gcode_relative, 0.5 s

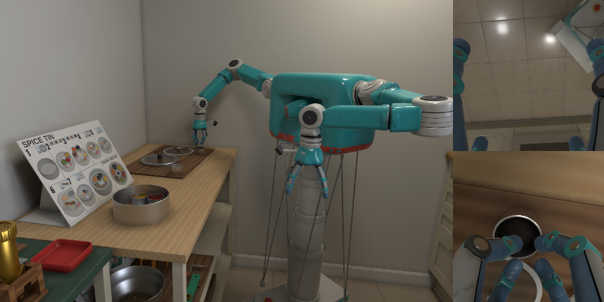R 272 -591 86, -1 0 -100, 99 15 -1, 20, tips 0 -17 123, 17 0 123, 0 17 123, -17 0 123. L 376 311 148, 0 0 -100, 0 -100 0, 126, tips 0 73 123, 73 0 123, 0 -73 123, -73 0 123. Base. Camera 1064 943 492, -52 -82 -26, -85 53 2

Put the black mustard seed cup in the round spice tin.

T1 G91 G1 X7.3 Y8.8 Z-24.4 A0.0 B0.0 C0.5 S15.8
T1 M100 (thumb) 0.0 4.1 0.0
T1 M100 (index) -2.5 0.0 0.1
T1 M100 (middle) 0.0 -4.2 -0.1
T1 M100 (ring) 3.6 0.0 0.0
M100 (base) 0.5 0.0 0.0
